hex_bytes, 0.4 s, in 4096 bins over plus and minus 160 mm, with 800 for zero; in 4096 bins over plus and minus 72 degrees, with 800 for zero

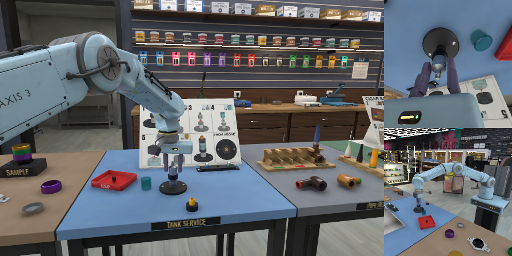R -76 275 697, -2 100 0, -100 -2 7, 33. Camera 348, 0 20 98, 100 -1 0

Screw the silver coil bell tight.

88C7C67FC7FF8032BF8AC
